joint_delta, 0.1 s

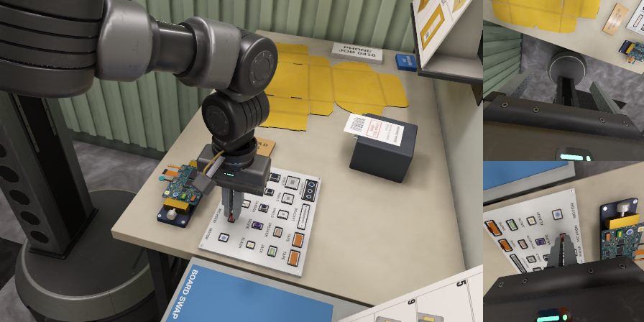R joints 92 32 -113 92 -68 1 64, 543 -271 31, 0 0 -100, -100 8 0, 5. L joints 127 23 -93 133 -74 33 -156, 362 136 308, 0 0 -100, 0 -100 0, 110. Torso joints 718. Base. Camera 637 -710 530, -14 75 -65, 98 21 4

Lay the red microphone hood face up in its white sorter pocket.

R495499499497503497498495 B500500500
